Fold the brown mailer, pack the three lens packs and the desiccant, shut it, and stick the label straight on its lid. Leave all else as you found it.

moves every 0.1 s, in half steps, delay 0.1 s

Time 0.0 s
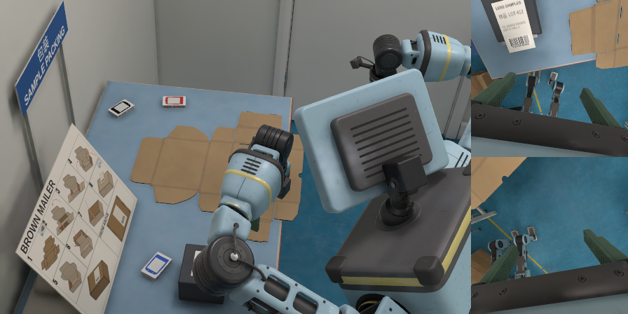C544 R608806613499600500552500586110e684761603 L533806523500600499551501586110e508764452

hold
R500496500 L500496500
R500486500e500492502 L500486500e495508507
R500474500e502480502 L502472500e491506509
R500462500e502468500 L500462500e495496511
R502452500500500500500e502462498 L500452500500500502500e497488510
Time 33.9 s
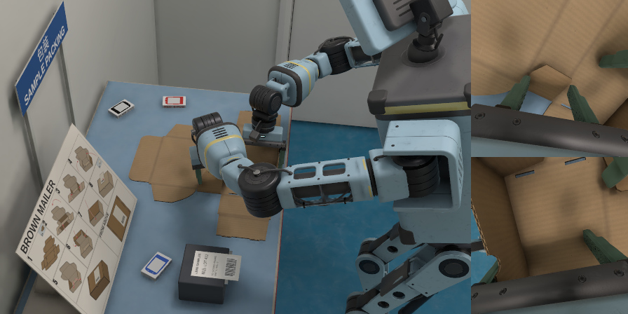C544 R533856612496596473401500512108e590803681 L501853596507599510599492514071e529784521

L495490493490540501500
L496494484492526497500
L499498478495514495500e497488494
L500500474495504495500
L500500472495500493500
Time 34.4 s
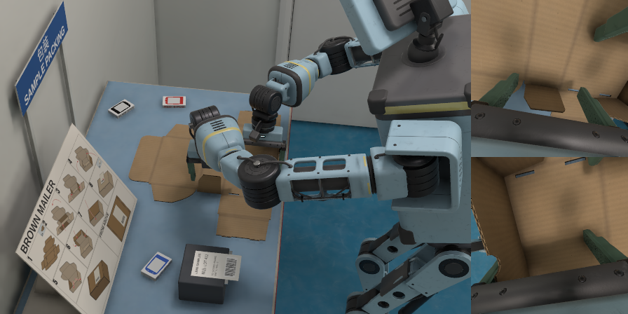C544 R533856612496596473401500512109e590803681 L501850592510600501599490487099e528780524

L502502473497500492500
L509500480
L517496491498500498500
L522484497
L524474499500500498500
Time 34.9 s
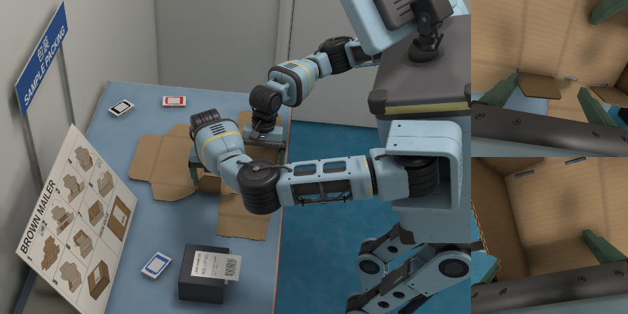C544 R533856612496596473401500512108e590803681 L504849587513599498598487488101e528780520

L530472498
L538476497
L544484496
L546490495
L550498495
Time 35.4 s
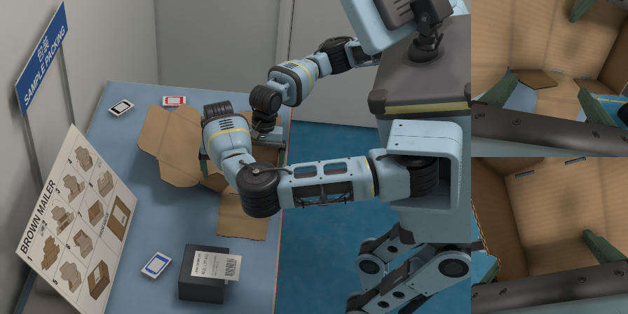C544 R533856612496596473401500512108e590803681 L511841586511599499599489488101e527776514

L552506495e500500486
L552516495499502494500
L550526495500500498500
L542536494499500504500
R506524497 L531544493499500508500
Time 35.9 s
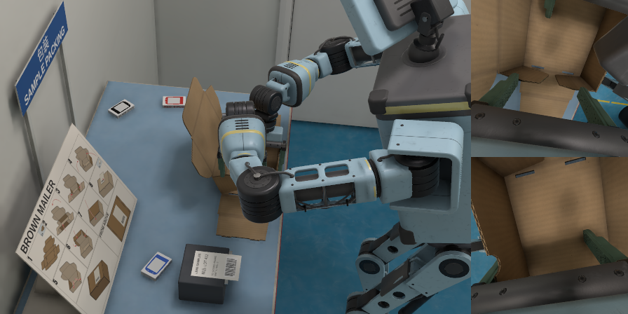C544 R533856612496596473401499512109e590803681 L523839585506600500599494488099e527775509

R502512502 L519540493499500504500
R501494504
R499462504
R498428502
R500408500
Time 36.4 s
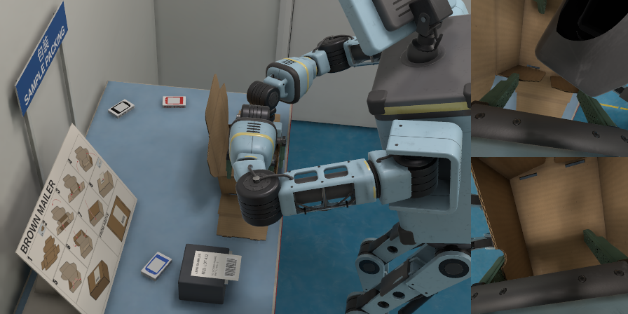C544 R533851612500596472401504511109e589802681 L526841585498600501599502488099e527776508

R502412500e481458511
R500446500
R498484500
hold
hold
hold
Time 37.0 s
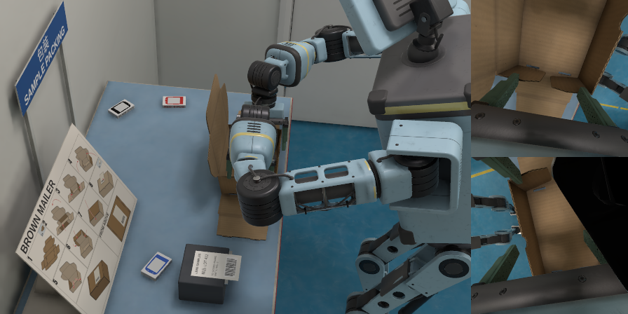C544 R534836612502596472401505511109e586794683 L526841585498600501599502488099e527776508

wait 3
R500498540508520497460 L499530496497500490463
R503492580513538494460 L499532496
R506490598515546494460 L501534496
R506490596515546494460
R506490596515546494460 L493528495
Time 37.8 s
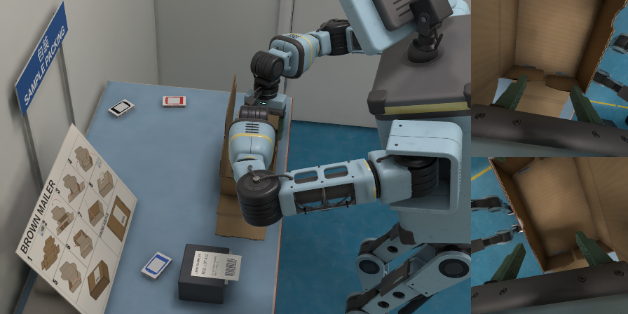C544 R535834626499598480406506533078e591792690 L527842585502600500599498487066e527777508

R505492594515546494460
R505498588513548494460
R502504581511550492465
R500510573507552495500
R500514567506554497500e527492522
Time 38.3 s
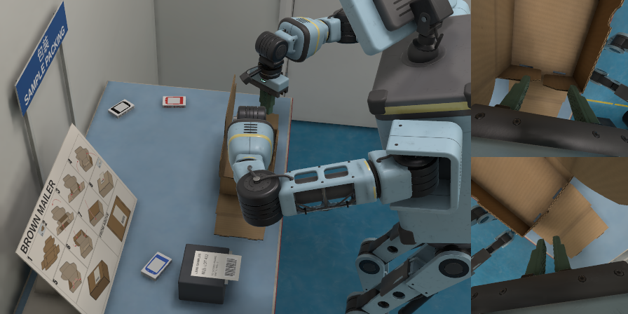C544 R537832650499600492431505572006e600788700 L527842585504600500599496487064e527777508

R499516561506556497500
R496516559504556497500
R497518561504556497500
R497518561504556497500
R496518559504556497500
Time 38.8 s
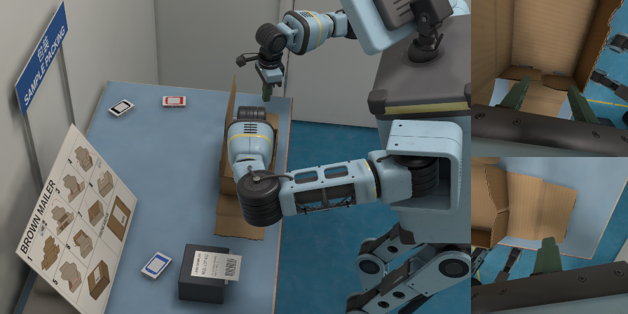C544 R538836667499600497476502597000e607788705 L527842585504600500599496487064e527777508

R498516555504554497500
R499512535502534498500
R498504512
hold
hold
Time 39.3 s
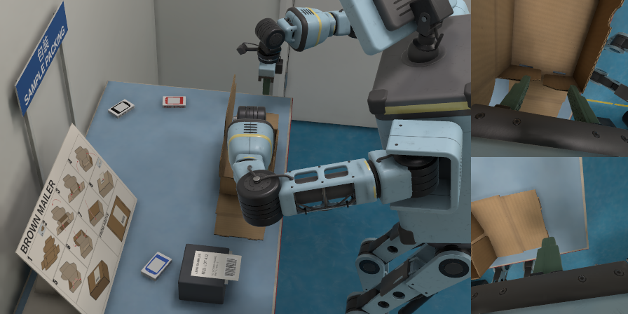C544 R538839679500600499513501599000e610789706 L527842585504600500599496487064e527777508

hold
hold
R485540506 L491528495499500504507
R478574513 L489528495
R479580511
R485562508
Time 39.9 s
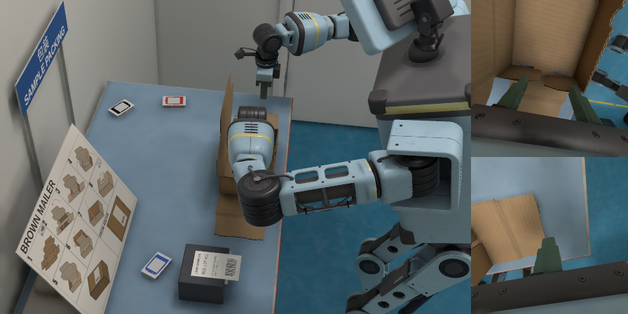C544 R536846680500600499512501599000e609791705 L527842585503600500599498487069e527777508

R490550501
R493538497
R494522485e495504495
R495508479
R495500480
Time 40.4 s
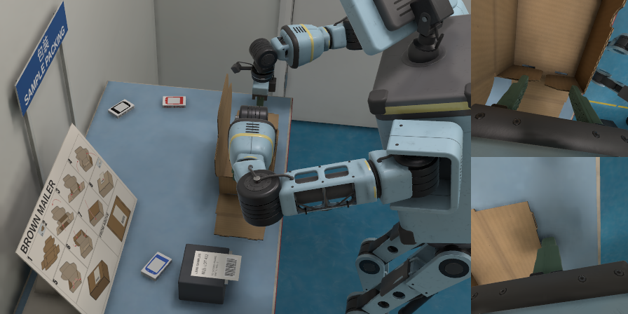C544 R534857680500600499513501599000e608795702 L526842585501600500599499487069e527777508

R496494488
R494486489
R495484491498498500500
R496494503
R498506514
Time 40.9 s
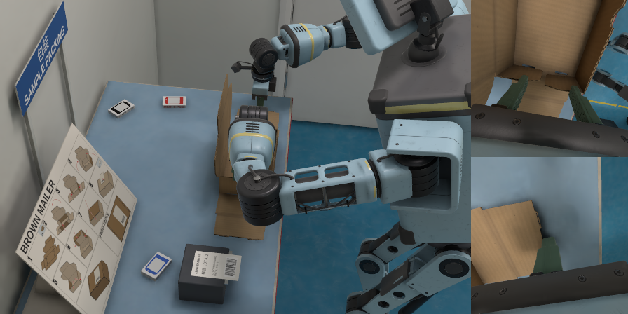C544 R535855678500600501513499599000e608794702 L526842585501600500599499487069e527777508

R498514512
R496518501
R494514487
R493504481498500498500
R494496485482500501500
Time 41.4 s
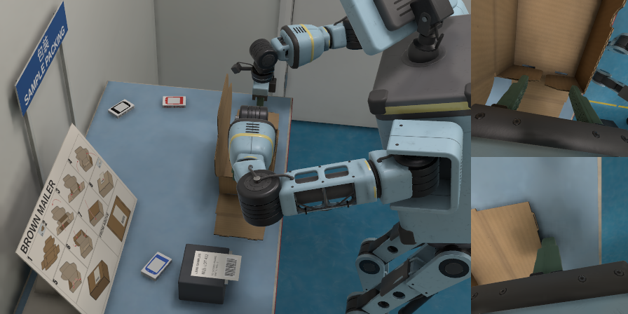C544 R534857679500600500512500599000e608795702 L526842585501600500599499487069e527777508

R496490486464500503500
R496486486452500505500
R496484486446498506500
R493482479450498505500 L495530497499498496500
R491480469460500504500
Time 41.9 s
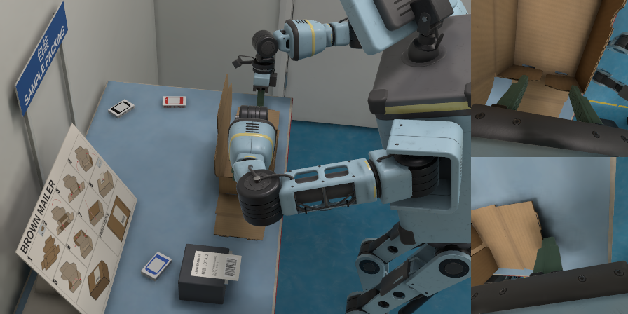C544 R534855677497595469512531594000e613796704 L526842585501600500599499487070e527777508

R490476459474500504500
R491474451486498502500
R491468451
R491460455500500500500e490486503
R491460455506500499500
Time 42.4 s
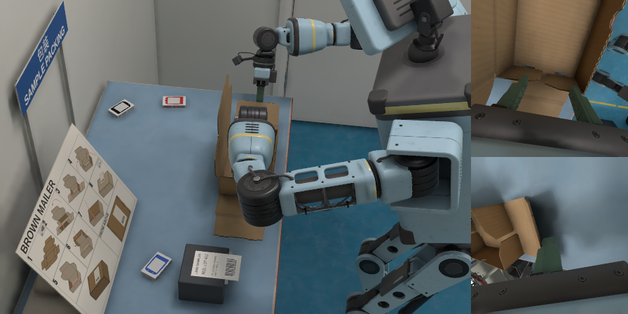C544 R533847669494587451510550586000e613797703 L526842585501600501599499487070e527777508

R491462455510500497500
R493466449512498496500
R492472447512498498500
R490478445510500499500
R490484443508500499500
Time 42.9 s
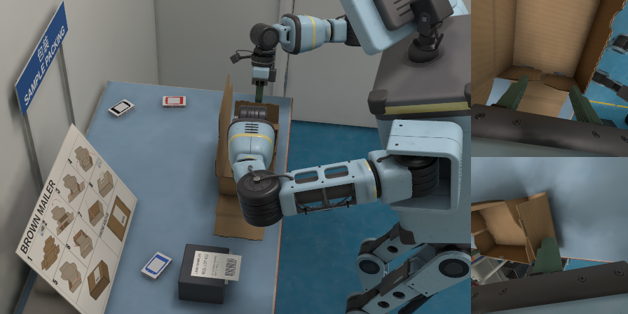C544 R532837658495590458511543590000e608794702 L526842585502600501599498487070e527777508

R489490441
R490498445502500500500
R493502465
hold
hold
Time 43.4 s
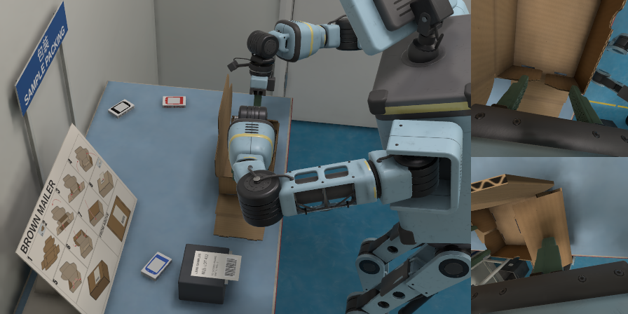C544 R530833642495593462511538592000e601795697 L526842585501600501599499487069e527777508

hold
hold
R496506501500500498540
R496510503500500498540
R496512503500500500540
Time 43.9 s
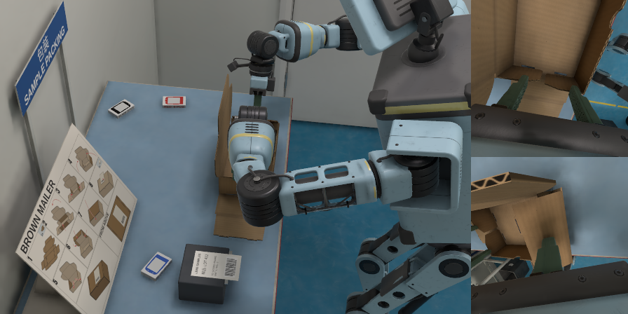C544 R530833642495592462511538592000e601795697 L526842585501600501599499487069e527777508

R496514503502500500540
R497522494506500499527
R496532484510500501500
R491530469512500502500
R488522459515502506500
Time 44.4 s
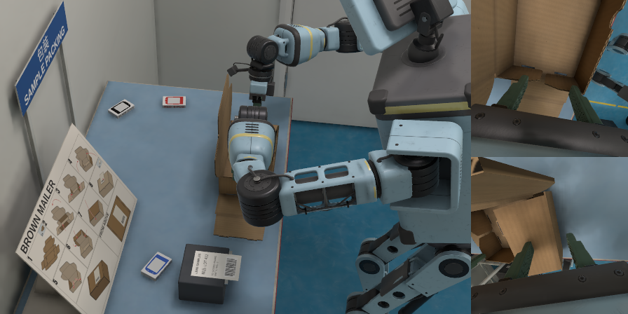C544 R530838641495594466511535593056e600796696 L526842585501600501599499487069e527777508

R485526468524504515500
R484536484534506523500
R484544498537506529500e497506492
R481542511535504533500
R479534525528502538500
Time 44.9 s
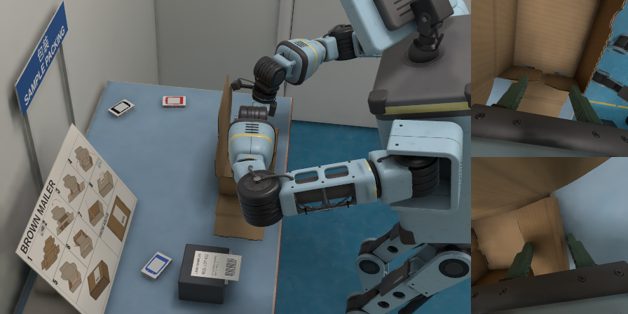C544 R527846635478597490512513598056e597798692 L526842585501600501599499487070e527777508

R482526531518502542500
R489516522510502527500
R493506509503500510500
hold
hold
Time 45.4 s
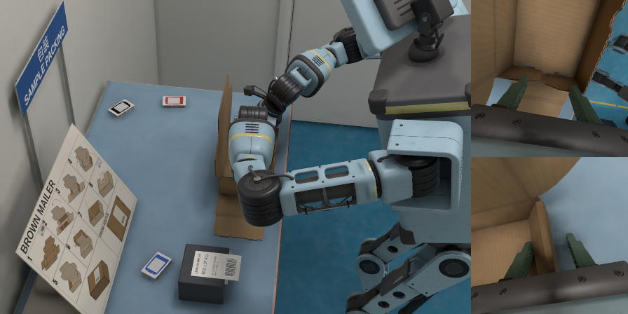C544 R524850639453588505512501599056e602802694 L526842585501600501599499487070e527777508

R495502505501500504460
R492502503501500510460
R490500503502500514460
R491500509504502514473
R490500516504502514500
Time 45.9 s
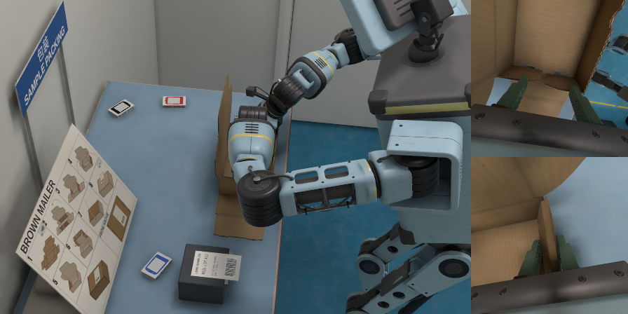C544 R523850638448585504511502599024e604803694 L526842585501600501599499487070e527777508

R490502512506502513500
R489502506506500515500
R488504504504500516497
R490512503
R492522503503500504497
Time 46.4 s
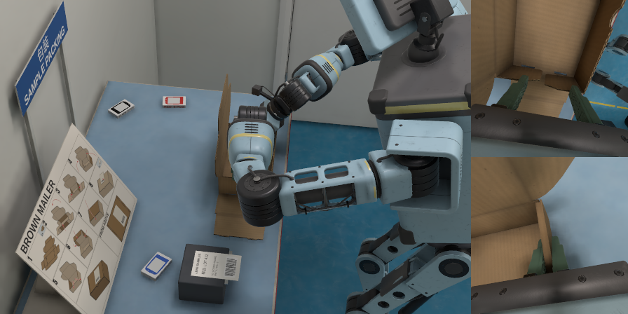C544 R522849640438578507512501599009e607804695 L526842585501600501599499488070e527777508

R492532503
R494540503e501508496
R494548503
R496554503
R496546503499500496505
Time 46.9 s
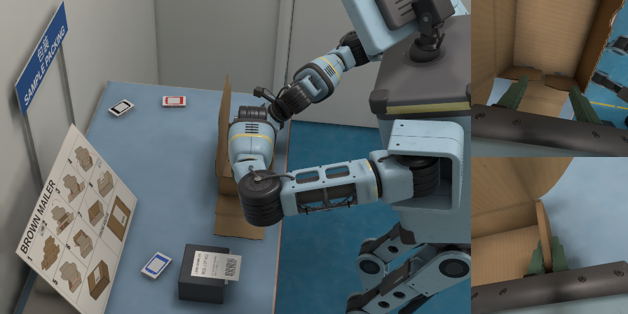C544 R522851640435576508512500599010e608805695 L526842585502600501599499488070e527777508

R496544503499500496492
hold
R494540503500498502504
hold
hold
R494540503500500502509 L493498495496500503460
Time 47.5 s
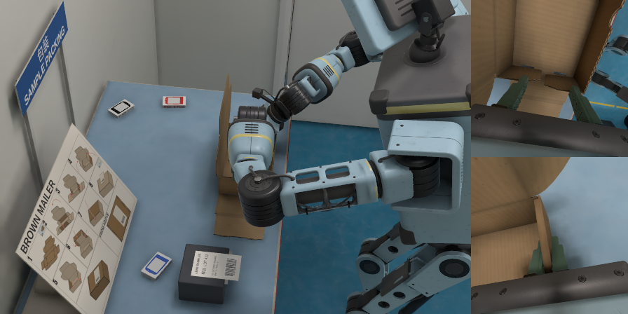C544 R522852640437577507512501599009e607805695 L526842585502600501599498488069e527777508

L491470493499496504460
L494460487502478502460
L505472477504456499460
L508486469506444497462
L507492463506442497500e509496450
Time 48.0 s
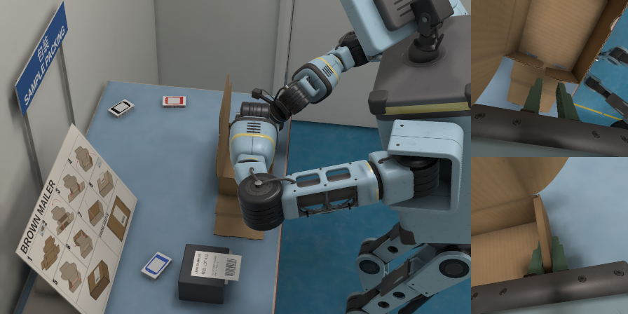C544 R522852640438578507512501599009e607805695 L527835580500600503599499510016e527775504

L502496459504440497500
L500502458501440496500
L493508452501440496500
L490512447499440496500
L485516441498440498500
